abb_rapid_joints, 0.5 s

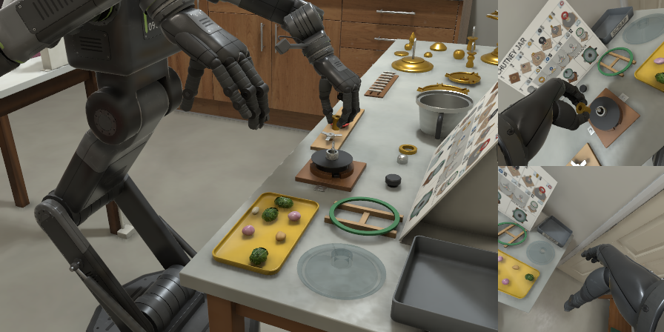R joints 51 76 -25 117 -107 86 -148, 424 -380 319, 0 0 -100, 100 0 0, 96, tips 15 -12 123, 21 106 124, 4 106 125, -13 107 122, -28 104 102. L joints 56 38 -67 118 35 -81 56, 447 89 131, 0 0 -100, -96 26 0, 11, tips 16 -33 124, 23 -60 125, 6 -58 125, -10 -43 56, -22 -42 51. Torso joints 338. Base. Camera 766 -984 584, -40 80 -46, 90 44 -3
T_ROB_R: MoveAbsJ [51.0,76.0,-25.1,117.3,-107.4,86.4,-147.6], vmax, fine, tool0;
T_ROB_R: g_MoveTo 96.0;
T_ROB_R: Set_thumb [14.9,-12.0,123.1];
T_ROB_R: Set_index [21.1,105.6,124.2];
T_ROB_R: Set_middle [3.9,106.3,125.3];
T_ROB_R: Set_ring [-12.5,106.7,121.6];
T_ROB_R: Set_little [-28.2,104.4,102.2];
T_ROB_L: MoveAbsJ [56.2,37.9,-67.5,117.9,35.2,-80.7,56.2], vmax, fine, tool0;
T_ROB_L: g_MoveTo 11.0;
T_ROB_L: Set_thumb [16.0,-33.2,124.1];
T_ROB_L: Set_index [23.3,-60.1,124.8];
T_ROB_L: Set_middle [5.9,-58.3,125.2];
T_ROB_L: Set_ring [-10.5,-42.8,56.3];
T_ROB_L: Set_little [-22.0,-41.9,51.1];
Set_torso [338.3];
Set_base [0.0,0.0,0.0];

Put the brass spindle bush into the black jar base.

T_ROB_L: MoveAbsJ [55.0,35.2,-68.8,116.6,32.4,-80.9,57.4], vmax, fine, tool0;
T_ROB_L: g_MoveTo 0.0;
T_ROB_L: Set_thumb [15.0,-41.2,122.1];
T_ROB_L: Set_index [22.7,-57.2,123.9];
T_ROB_L: Set_middle [5.7,-52.6,122.5];
T_ROB_L: Set_ring [-10.7,-42.8,56.3];
T_ROB_L: Set_little [-21.6,-41.9,51.0];
Set_base [0.0,-0.1,0.0];
